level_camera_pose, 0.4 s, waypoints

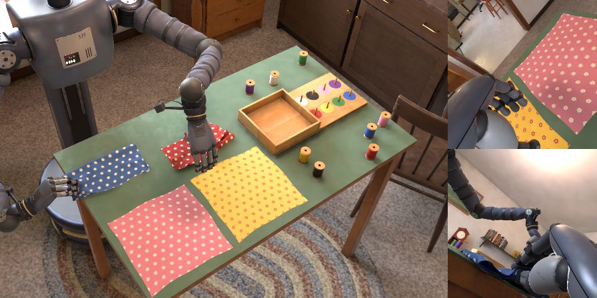R -417 1288 959, 81 35 47, 30 -94 17, 0, tips 14 40 125, 21 51 126, 4 52 126, -13 46 122, -28 49 110. L -32 1178 978, 0 100 1, -31 -1 95, 50, tips 15 -14 124, 21 -79 126, 4 -79 126, -13 -80 121, -27 -81 110. Base. Camera 1310, 3 75 66, 100 -4 0
R396822490581535547530406517000t500500500i500500500m500500500r500500500l500500500 L492795495500600501469499595050t500500500i500500500m500500500r500500500l500500500 B500500500

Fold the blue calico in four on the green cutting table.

R397819491575550543543414526000t506534484i498480491m501490495r500501500l500501500 L493794496500600501479499598049t500499500i500501500
